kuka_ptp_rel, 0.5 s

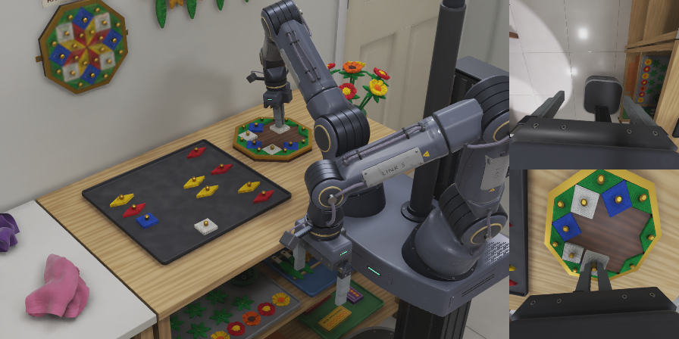R joints 96 34 -18 81 15 52 -57, -100 -649 92, -6 11 -99, -88 -48 0, 11. L joints -16 20 3 102 -22 66 29, 422 140 280, 0 0 -100, 0 -100 0, 110. Torso joints 532. Base. Camera 1109 868 1189, -49 -67 -55, -81 59 0

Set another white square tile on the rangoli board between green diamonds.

R: PTP_REL {A1 7.57, A2 4.74, A3 1.22, A4 -3.41, A5 2.60, A6 -0.87, A7 -7.35}
R: GRIP(7.1)
